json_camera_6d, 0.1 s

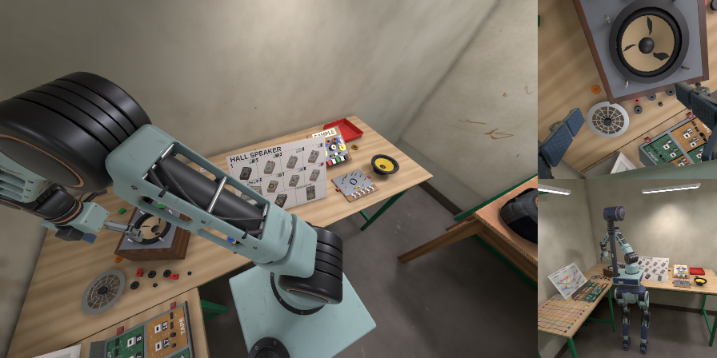R -486 193 575, -1 62 79, 100 -2 3, 138. Base. Head -24 52. Camera 1548, 0 -61 -79
{"arm": {"position": [-0.486, 0.193, 0.575], "rotation": [-0.033, -0.787, 0.616, 0.999, -0.020, 0.028], "gripper": 0.138}, "base": [0.000, 0.000, 0.000], "head": [-0.420, 0.909]}

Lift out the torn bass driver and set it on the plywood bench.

{"arm": {"position": [-0.456, 0.163, 0.600], "rotation": [-0.032, -0.788, 0.615, 0.999, -0.023, 0.022], "gripper": 0.138}, "base": [0.000, 0.000, 0.000], "head": [-0.419, 0.908]}
